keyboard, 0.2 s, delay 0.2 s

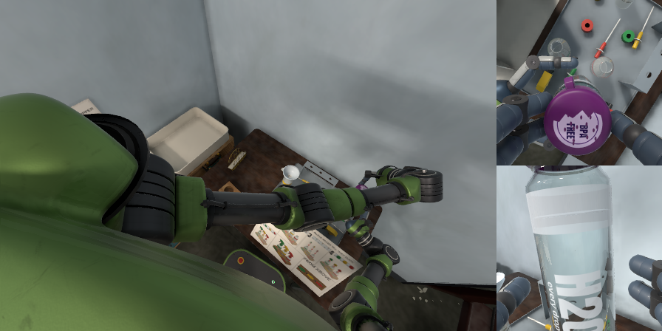R 453 789 290, -1 -3 100, 100 1 1, 81, tips 0 -50 146, 12 49 147, -12 48 147. L 455 681 295, -21 98 5, 26 0 97, 43, tips 0 30 145, 12 -29 146, -12 -30 147. Base. Camera 1043, 0 86 52, 100 0 0

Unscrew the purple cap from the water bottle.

R> x15 thumb 0 4 0 index 0 -3 0 middle 0 -4 0 L> x14 thumb 0 1 1
